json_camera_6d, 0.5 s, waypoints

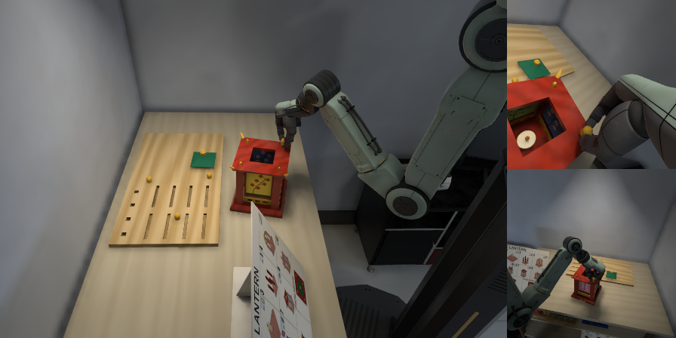R 95 -92 1080, -4 76 65, -35 -62 70, 4, tips 20 40 148, 22 71 150, 8 54 76, -13 51 67. Base. Camera 846, 3 -75 -66
{"arm": {"position": [0.095, -0.092, 1.080], "rotation": [-0.937, 0.201, -0.285, -0.347, -0.620, 0.704], "gripper": 0.004, "thumb": [0.020, 0.040, 0.148], "index": [0.022, 0.071, 0.150], "middle": [0.008, 0.054, 0.076], "ring": [-0.013, 0.051, 0.067]}, "base": [0.000, 0.000, 0.000]}

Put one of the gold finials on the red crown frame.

{"arm": {"position": [0.095, -0.086, 1.086], "rotation": [-0.937, 0.201, -0.285, -0.347, -0.620, 0.704], "gripper": 0.000, "thumb": [0.021, 0.047, 0.146], "index": [0.023, 0.064, 0.148], "middle": [0.008, 0.054, 0.076], "ring": [-0.013, 0.051, 0.068]}, "base": [0.000, 0.000, 0.000]}
